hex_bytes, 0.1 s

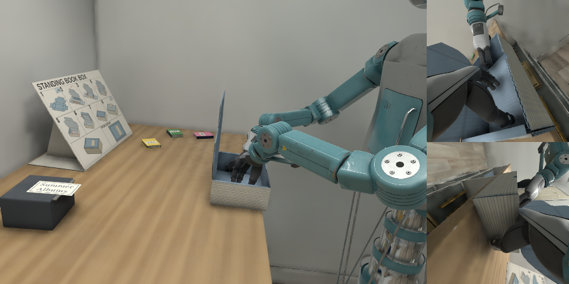R 98 419 991, -66 75 0, -15 -13 -98, 3, tips 14 42 123, 21 59 124, 4 61 125. L 116 411 824, -23 97 -4, 21 1 -98, 75, tips 15 0 124, 21 -91 125, 4 -90 125. Base. Camera 439, 3 32 95, 100 -8 0

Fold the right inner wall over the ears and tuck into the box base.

7A6806851800800800FFF8008008008008008008008008007947D281F7FD8027EE3D2800800800800800800800800800800800800
